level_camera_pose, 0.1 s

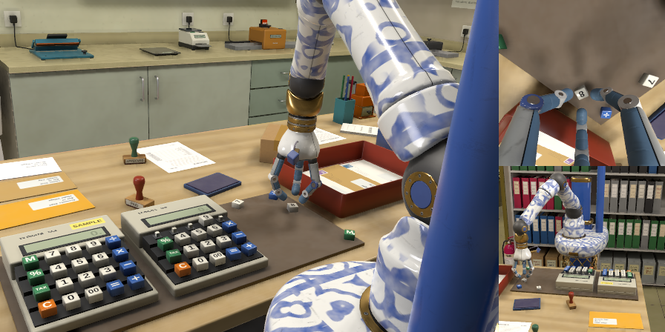R 122 438 980, -1 100 0, -73 -1 68, 31, tips 0 -24 146, 20 12 146, -21 12 146. Base. Camera 487, 2 36 93, 100 -6 0
R531609495499600500427499568031t500500500i500500500m500500500 B500500500

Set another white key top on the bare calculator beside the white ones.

R531610495499600501427499569032t500501500
